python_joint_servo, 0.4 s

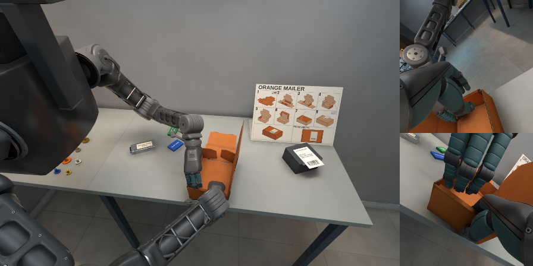R joints 48 27 -74 81 83 -48 -46, 497 2 876, 0 6 -100, 9 99 6, 3, tips 15 42 123, 20 60 124, 5 59 125, -13 59 121. L joints 15 26 -35 113 55 -74 -46, 421 34 956, 14 -7 -99, -4 100 -7, 29, tips 15 -25 124, 21 -69 126, 4 -69 125, -13 -69 121. Torso joints 464. Base. Camera 505 -424 1607, -9 75 -66, 99 10 -2
right.servo_j([0.840, 0.473, -1.283, 1.421, 1.441, -0.844, -0.798])
right.gripper.move(0.003)
right.move_thumb(0.015, 0.042, 0.123)
right.move_index(0.020, 0.060, 0.124)
right.move_middle(0.005, 0.059, 0.125)
right.move_ring(-0.013, 0.059, 0.121)
left.servo_j([0.268, 0.450, -0.612, 1.978, 0.960, -1.289, -0.811])
left.gripper.move(0.029)
left.move_thumb(0.015, -0.025, 0.124)
left.move_index(0.021, -0.069, 0.126)
left.move_middle(0.004, -0.069, 0.125)
left.move_ring(-0.013, -0.069, 0.121)
torso.move(0.464)
base.move(0.000, 0.000, 0.000)

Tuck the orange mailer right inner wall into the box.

right.servo_j([0.839, 0.473, -1.283, 1.421, 1.440, -0.844, -0.795])
right.gripper.move(0.000)
right.move_thumb(0.015, 0.074, 0.105)
right.move_index(0.020, 0.041, 0.116)
right.move_middle(0.005, 0.047, 0.119)
right.move_ring(-0.012, 0.055, 0.120)
left.servo_j([0.327, 0.447, -0.617, 1.900, 1.085, -1.353, -0.913])
left.move_thumb(0.015, -0.024, 0.125)
left.move_ring(-0.013, -0.070, 0.122)
